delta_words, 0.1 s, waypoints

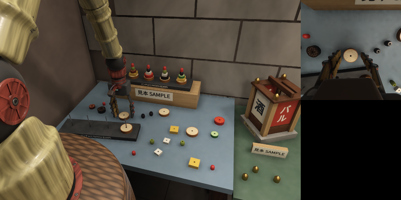R -163 660 827, 0 100 0, 96 0 -26, 71. Base. Camera 685, -3 58 81, 100 5 0

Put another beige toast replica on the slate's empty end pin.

R down 4 tipaway 0 close 23 B501500500
